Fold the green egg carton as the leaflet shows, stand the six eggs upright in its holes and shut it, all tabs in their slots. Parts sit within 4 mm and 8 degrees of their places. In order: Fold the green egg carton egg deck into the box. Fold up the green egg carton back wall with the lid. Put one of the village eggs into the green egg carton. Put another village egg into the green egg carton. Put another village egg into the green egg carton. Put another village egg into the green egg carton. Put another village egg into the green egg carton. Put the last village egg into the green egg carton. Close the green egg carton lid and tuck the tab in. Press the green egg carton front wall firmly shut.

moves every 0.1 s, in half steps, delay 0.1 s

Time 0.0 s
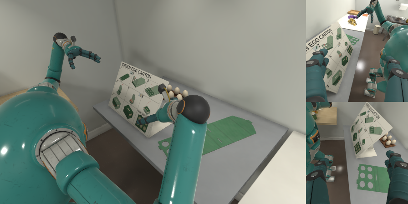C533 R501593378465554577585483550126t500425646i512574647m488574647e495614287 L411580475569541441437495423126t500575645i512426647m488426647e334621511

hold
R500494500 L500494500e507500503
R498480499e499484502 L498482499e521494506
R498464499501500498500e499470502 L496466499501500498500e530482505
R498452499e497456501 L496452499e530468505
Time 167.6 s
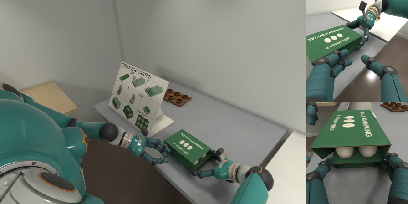C533 R544655372447550569579499562107t500438646i512561647m488563647e520618281 L504639368588546486487496401022t500518646i512475649m488483647e397638416

L489490500
Li500503499
hold
Rt500521502i500480502m500479502
Rt500507501i500493501m500493501
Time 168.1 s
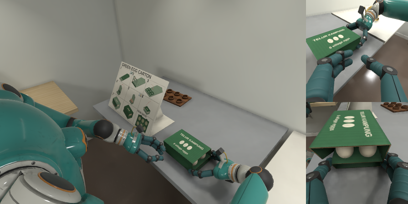C533 R544655372447550569579498562107t500437646i512561647m488563647e520618281 L501636368588546486487496401018t500518646i512483647m488483647e395638418

Rt500499500i500501500m500501500
Rt500498500i500502500m500502500
Rt500497500i500503500m500503500
Rt500497500i500504500m500504500
Rt500491500i500510500m500508500
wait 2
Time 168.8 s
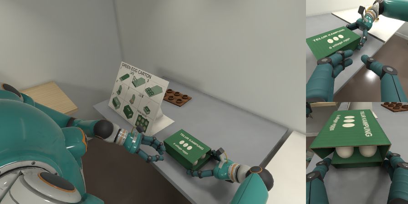C533 R544655372447550568578499562126t500428646i512571647m488572646e520618281 L501636368588546486487496401018t500518646i512483647m488483647e395638418

hold
R503500497
R512496485
R521490472
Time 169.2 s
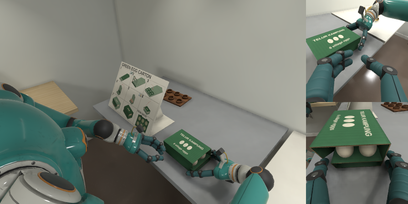C533 R544655372447550568578499562126t500425646i512574647m488574646e520618281 L501636368588546486487496401018t500518646i512483647m488483647e395638418

R529472464
R531454463
R531438465
R525434469e517464477 L500500500
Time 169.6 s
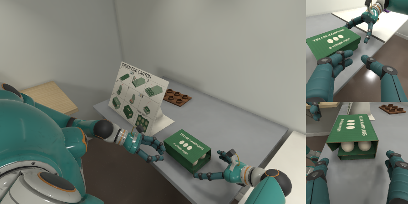C533 R550649365447550568578499562126t500425646i512574647m488574646e522614278 L501636368588546486487496401018t500518646i512483647m488483647e395638418

R515456482
hold
R500500500
hold
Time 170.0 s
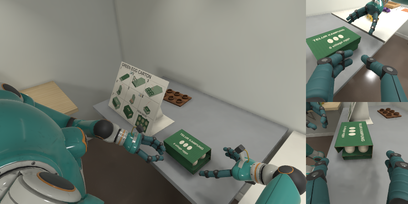C533 R553640361447550568578499562126t500425646i512574647m488574646e525609275 L501636368588546486487496401018t500518646i512483647m488483647e395638418

L498496499t500504500i500496500m500496500
L493488497t500513500i500488500m500488500
L487480495t500518500i500482500m500482500
L485478494
L486476492
